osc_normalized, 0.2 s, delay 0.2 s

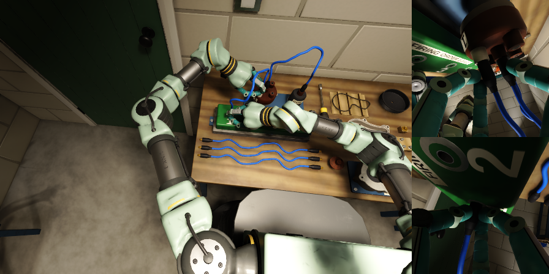R 496 178 92, 31 68 -66, -86 50 11, 5, tips 0 -20 142, 3 3 147, -5 5 147. L 587 83 137, -6 -77 -63, 100 -2 -7, 25, tips 0 44 144, 8 -4 147, -7 -5 146. Base. Camera 111 225 796, 38 5 -93, 11 -99 -1

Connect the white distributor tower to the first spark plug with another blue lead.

[0.000, 0.000, 0.000, 0.000, 0.000, 0.000, 0.24, 0.000, 0.000, 0.000, 0.000, 0.000, 0.000, 0.000, 0.000, 0.000, -0.004, -0.002, 0.003, 0.000, 0.000, 0.000, 0.77, 0.000, 0.000, 0.000, 0.000, 0.000, 0.000, 0.004, 0.007, 0.002, 0.000, 0.000, 0.000]
